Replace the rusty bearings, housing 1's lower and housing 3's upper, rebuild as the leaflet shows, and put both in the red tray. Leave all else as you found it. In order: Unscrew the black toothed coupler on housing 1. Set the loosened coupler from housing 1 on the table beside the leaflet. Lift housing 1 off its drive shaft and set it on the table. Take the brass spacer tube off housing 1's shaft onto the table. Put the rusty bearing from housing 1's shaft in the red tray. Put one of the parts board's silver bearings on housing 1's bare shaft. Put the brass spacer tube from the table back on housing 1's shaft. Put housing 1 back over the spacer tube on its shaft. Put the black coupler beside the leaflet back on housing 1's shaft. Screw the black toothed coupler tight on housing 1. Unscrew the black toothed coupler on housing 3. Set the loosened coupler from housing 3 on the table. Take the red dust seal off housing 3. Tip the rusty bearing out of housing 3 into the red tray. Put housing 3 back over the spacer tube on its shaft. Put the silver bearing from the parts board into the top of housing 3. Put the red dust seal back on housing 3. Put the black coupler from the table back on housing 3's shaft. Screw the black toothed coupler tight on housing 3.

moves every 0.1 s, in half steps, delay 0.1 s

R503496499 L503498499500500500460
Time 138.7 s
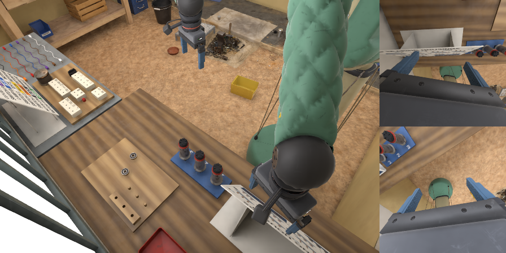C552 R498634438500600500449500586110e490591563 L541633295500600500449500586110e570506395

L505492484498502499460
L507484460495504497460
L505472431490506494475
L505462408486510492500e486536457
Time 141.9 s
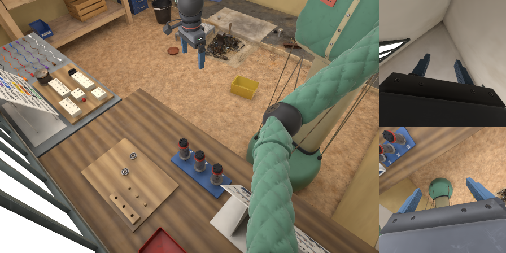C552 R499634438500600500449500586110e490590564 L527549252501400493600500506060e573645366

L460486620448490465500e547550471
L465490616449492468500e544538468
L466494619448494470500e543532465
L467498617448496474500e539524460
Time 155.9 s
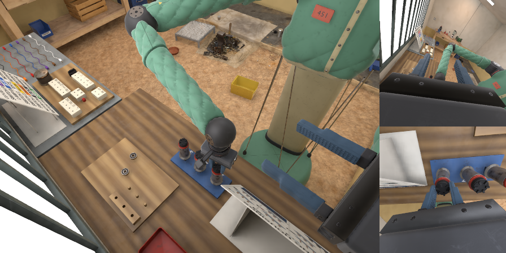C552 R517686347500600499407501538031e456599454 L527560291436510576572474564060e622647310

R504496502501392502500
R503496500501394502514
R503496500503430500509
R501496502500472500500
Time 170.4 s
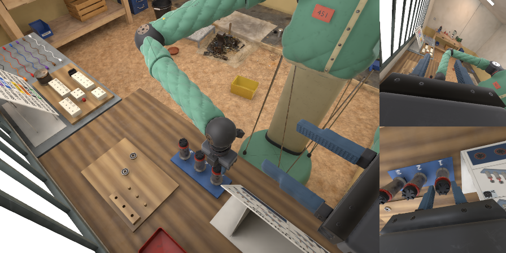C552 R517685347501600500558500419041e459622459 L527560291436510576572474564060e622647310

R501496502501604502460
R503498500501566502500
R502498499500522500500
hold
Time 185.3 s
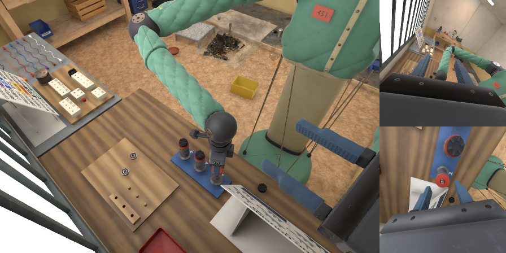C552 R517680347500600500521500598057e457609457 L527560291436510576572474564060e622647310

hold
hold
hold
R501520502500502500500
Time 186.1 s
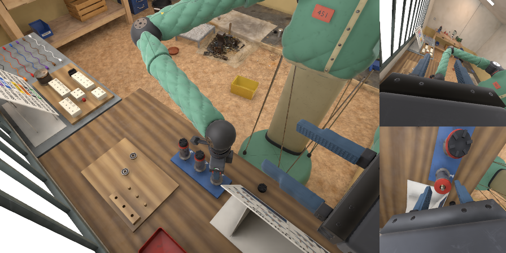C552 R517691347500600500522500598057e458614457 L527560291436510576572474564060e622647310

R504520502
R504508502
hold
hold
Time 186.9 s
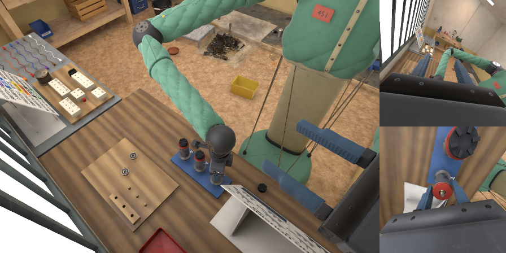C552 R517694347500600500522500598041e458616457 L527560291436510576572474564060e622647310

R501498502498500501490
R501498502498500501490
R501498502500500500490
hold
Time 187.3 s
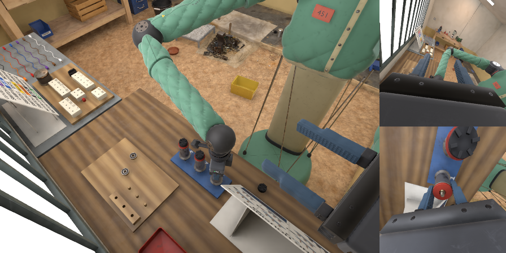C552 R517694347500600500522500598041e458616457 L527560291436510576572474564060e622647310

R503498500
hold
hold
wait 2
R503482500
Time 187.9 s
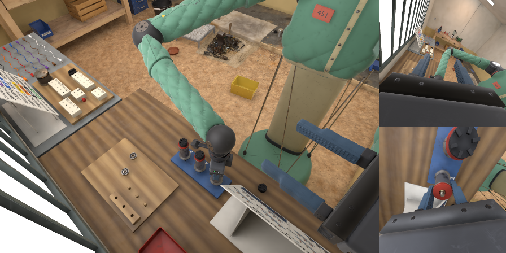C552 R517694347500600500522500598041e458616457 L527560291436510576572474564060e622647310

R503462500
R503430500
R503404503
R501390502e491450492
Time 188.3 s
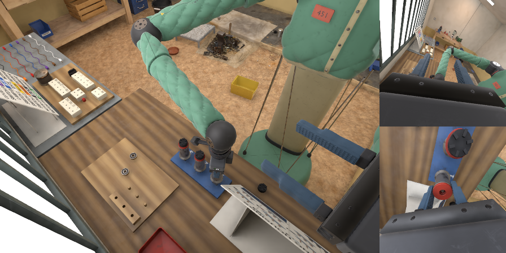C552 R517683347500600500522500598041e457610457 L527560291436510576572474564060e622647310

R504394505e492450491
R502410527
R499436558
R494474583
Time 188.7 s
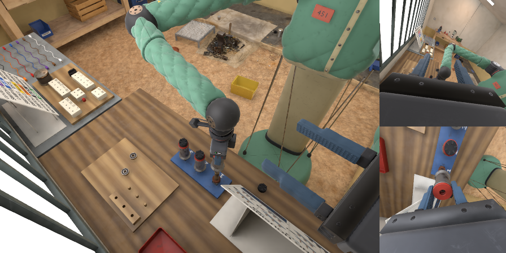C552 R517664351500600500522500598041e454600463 L527560290436510576572474564060e622647310

R496510595
R494536596
R496550589
R497564575
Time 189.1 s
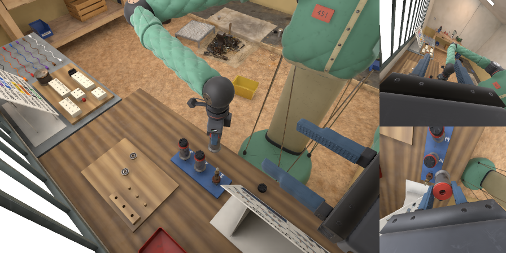C552 R515667371500600500522500598041e451603481 L527559291436510576572474564060e622647310

R498576564e504528551
R498586548e505532537
R501588533e508538519
R501590520e509542505
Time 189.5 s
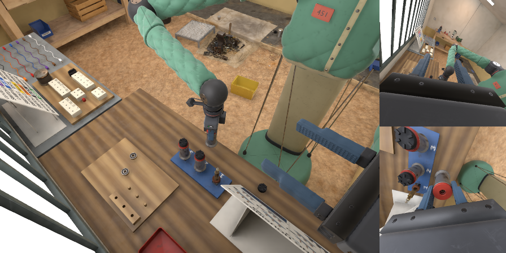C552 R514685383500600500522500598041e452609491 L527560291436510576572474564060e622647310

R503580510e509538495
R503554503e507526489
R503532500
R503518500
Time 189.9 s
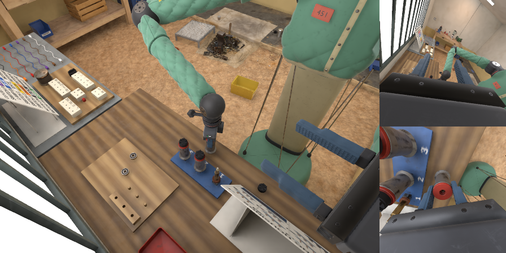C552 R514700385500600500522500598041e454614492 L527560291436510576572474564060e622646310

R503506500
R501500502
hold
R503496500
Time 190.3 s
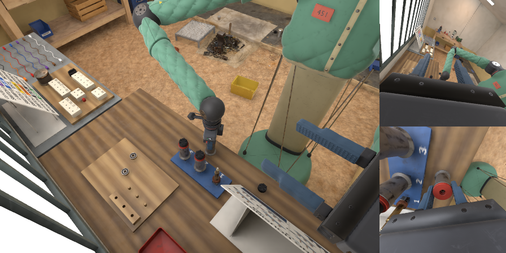C552 R514703386500600500522500598041e454616492 L527560291436510576572474564060e622646310

hold
hold
hold
R503496500500500500516
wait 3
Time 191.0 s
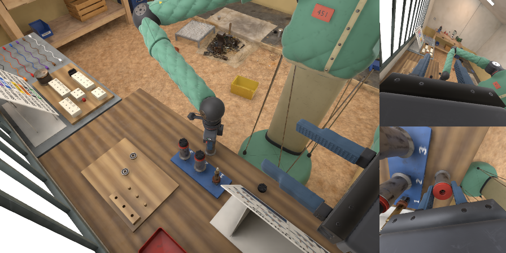C552 R514703385500600500522500598051e454616492 L527560291436510576572474564060e622646310

hold
hold
R503492500
R503482500
R503468500
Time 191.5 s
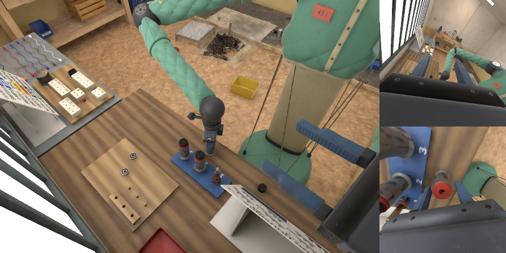C552 R514702385500600500522500598057e454615492 L527560291436510576572474564060e622646310

R503454500
R503436495500514500476
R505416481500542500500
R506414461500564500500e497482456
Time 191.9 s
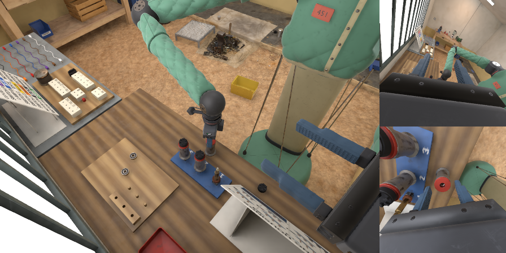C552 R514691384500600500530500595049e453611491 L527560291436510576572474564060e622646310

R508426441501576502500
R508444425501582502500
R509462420500582500500
R509472414500582500500
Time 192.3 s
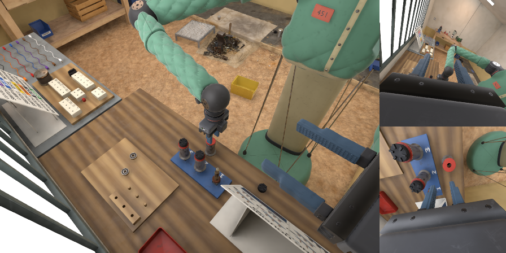C552 R515677371500600500577500563033e453611478 L527560290436510576572474564060e622646310

R510478409500584500500
R511494416498574501500e519520417
R510514427498560501500e521524428
R507526450498540501500e519526448
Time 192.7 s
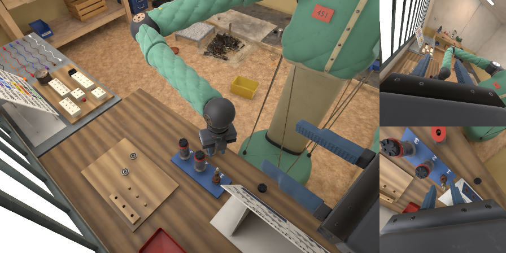C552 R516674354500600501599500516033e456614464 L527560291436510576572474564060e622647310

R505526481498518501500
R503518497
R503510503
R501504502
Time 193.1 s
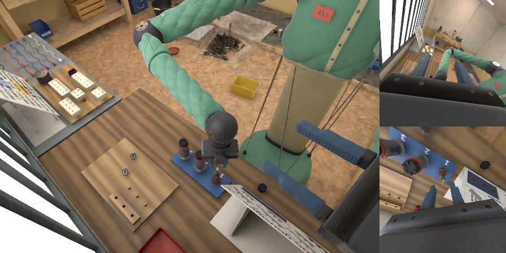C552 R517679347500600500600500497033e458617459 L527560291436510576572474564060e622647310

hold
hold
hold
hold
R503498503
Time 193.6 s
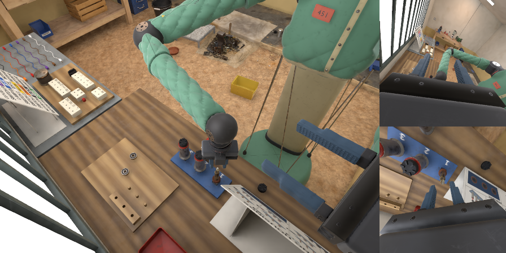C552 R517680347500600500600500497033e458618459 L527560290436510576572474564060e622647310

hold
hold
R503524500
R504552499500498500500
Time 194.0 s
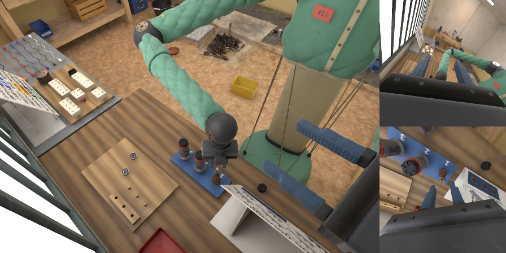C552 R517682347500600500600500497033e459619459 L527559291436510576572474564060e622646310

R503566500
R500560500
R501544502
R503524500
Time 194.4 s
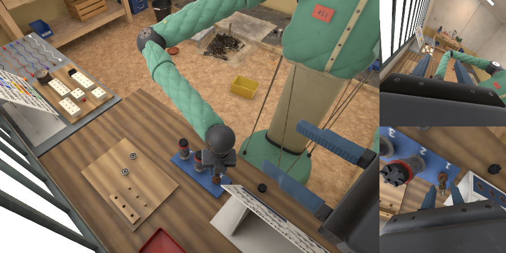C552 R517695347500600500600500498033e461625459 L527560290436510576572474564060e622646310

R504510502
hold
hold
R500498500500500500467
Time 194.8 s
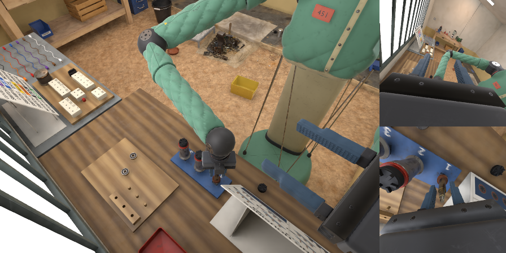C552 R517697347500600500600500498033e461625459 L527560291436510576572474564060e622647310

hold
R503496500
hold
hold
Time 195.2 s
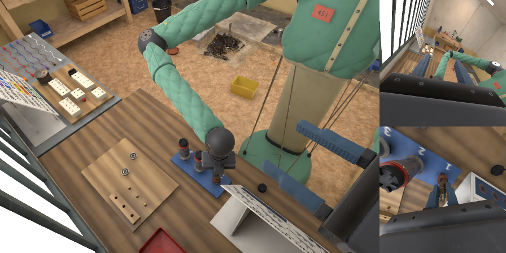C552 R517697347500600500600500498017e461625459 L527560291436510576572474564060e622646310

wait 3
R501484502
R501466502
R503440500
R504418502
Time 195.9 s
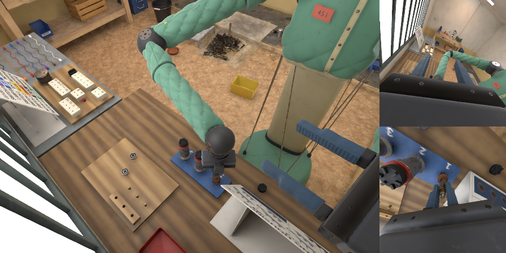C552 R517693347500600500600500498017e460623459 L527560291436510576572474564060e622647310

R503404500e490458485
R508406501
R537436511
R566476520
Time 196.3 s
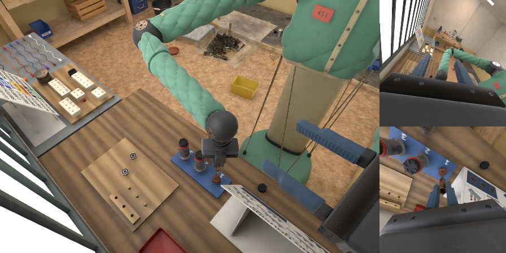C552 R518674347500600499600500498017e458615458 L527560291436510576572474564060e622647310

R582516523
R583542525
R579562523
R566570520
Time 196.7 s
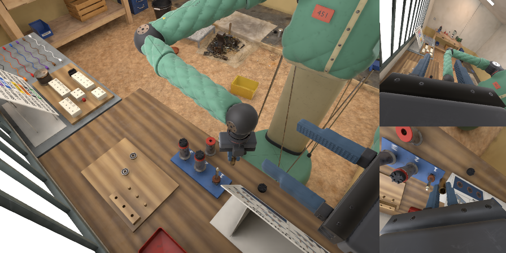C552 R535679353500600500600500498017e461622453 L527560291436510576572474564060e622647310

R552582516
R539588512e524548488
R525586508e520542493
R512576505
